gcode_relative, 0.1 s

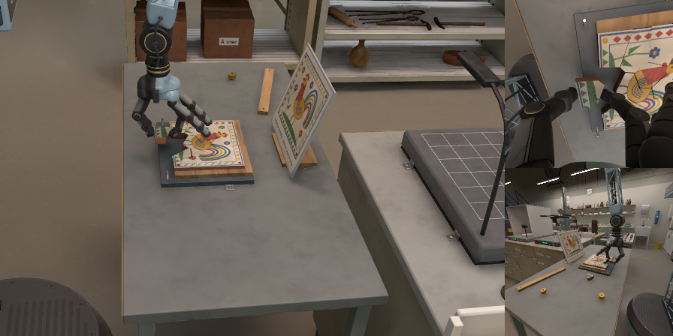R 475 205 73, 3 -1 -100, 98 -22 3, 37, tips 0 -31 177, 30 126 156, 0 30 179, -30 126 155. Base. Camera 350 -1277 1013, 21 79 -58, 98 -21 7

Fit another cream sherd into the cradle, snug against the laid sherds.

G91 G1 X0.0 Y-0.5 Z-2.1 A0.0 B0.0 C-0.3 S22.1
